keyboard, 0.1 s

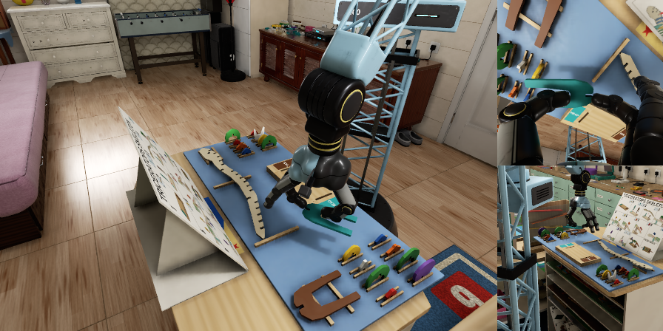R 144 460 504, 3 99 10, -85 -2 52, 34, tips 0 -28 158, 30 100 174, 0 29 160, -30 100 174. Base. Camera 1348, 0 56 83, 100 1 0

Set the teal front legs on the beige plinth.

> d2 r2 w4 k1 q3 j1 x15 thumb 0 1 0 index 0 -1 1 middle 0 -1 0 ring 0 -2 1
